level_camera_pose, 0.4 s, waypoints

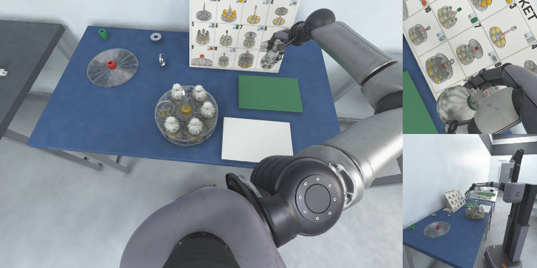R 271 484 531, 0 100 -1, -26 1 97, 42, tips 13 10 104, 19 65 105, 5 65 105, -8 34 49. Base. Head -24 67. Camera 643, 0 92 39, 100 0 0
R568621383500600499474501597042t500500500i500500500m500500500r500500500 B500500500 E500500

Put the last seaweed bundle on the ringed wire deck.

R539614383500600500474500596027t499512499i500493500m500493499r500502498
